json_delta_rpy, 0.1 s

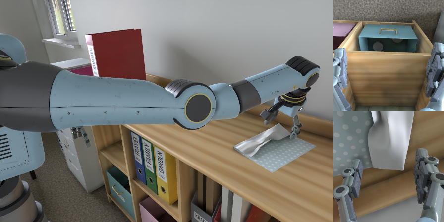R 738 -421 822, 34 21 -92, 16 95 27, 72. L 331 316 638, 0 0 -100, 0 100 0, 104. Camera 52 -659 1200, 58 69 -42, 74 -66 -6

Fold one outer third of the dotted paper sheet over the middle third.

{"right": {"position": {"x": -0.2, "y": -2.2, "z": -0.7}, "grip": 0.64}}
